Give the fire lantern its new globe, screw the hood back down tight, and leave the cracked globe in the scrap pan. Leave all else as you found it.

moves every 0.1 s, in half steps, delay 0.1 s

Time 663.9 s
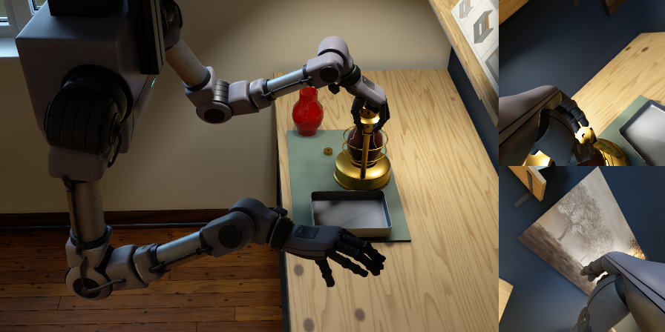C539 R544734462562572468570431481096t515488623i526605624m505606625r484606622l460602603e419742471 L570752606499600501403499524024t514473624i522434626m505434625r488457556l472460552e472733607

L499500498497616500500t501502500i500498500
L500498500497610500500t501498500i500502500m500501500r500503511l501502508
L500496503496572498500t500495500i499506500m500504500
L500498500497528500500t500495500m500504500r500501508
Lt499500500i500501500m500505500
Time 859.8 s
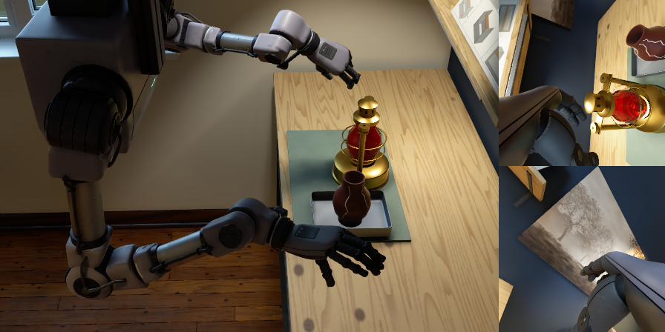C539 R544734462562572468570431481096t515488623i526605624m505606625r484606622l460602603e419742471 L554734635534581548418500558050t515486624i523421625m505421625r489460566l473463559e443707654

hold
hold
hold
hold
hold
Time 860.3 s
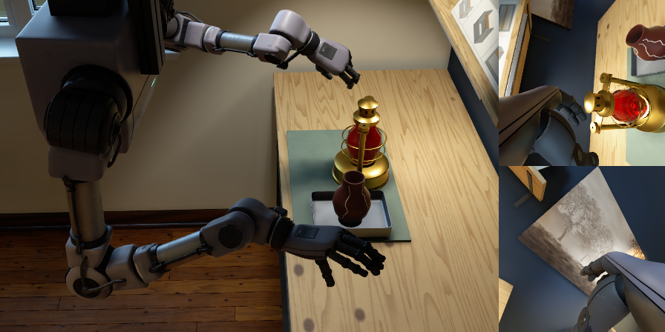C539 R544734462562572468570431481096t515488623i526605624m505606625r484606622l460602603e419742471 L554734635534581548418500558050t515486624i523421625m505421625r489460566l473463559e443707654

hold
hold
hold
hold
hold
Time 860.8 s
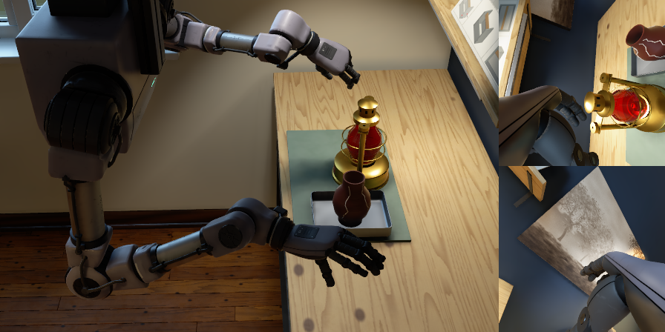C539 R544734462562572468570431481096t515488623i526605624m505606625r484606622l460602603e419742471 L554734635534581548418500558050t515486624i523421625m505421625r489460566l473463559e443707654

done
